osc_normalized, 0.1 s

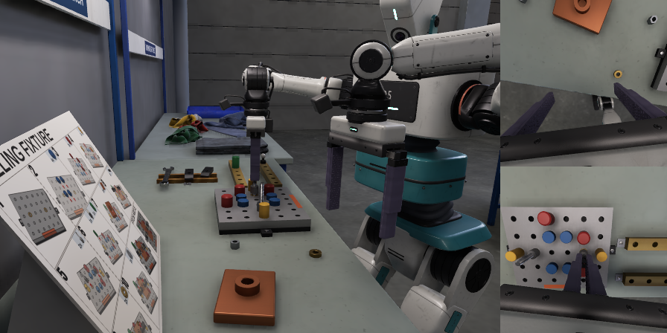R 435 -159 87, 0 0 -100, -44 -90 0, 9. L 451 272 128, 0 0 -100, 0 -100 0, 128. Base. Camera 895 758 372, -42 -87 -25, -90 43 2

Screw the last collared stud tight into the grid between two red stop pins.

[0.000, 0.000, 0.000, 0.001, 0.001, -0.348, 1.00, 0.000, 0.000, 0.000, 0.000, 0.000, 0.000, -1.00, 0.000, 0.000, 0.000]
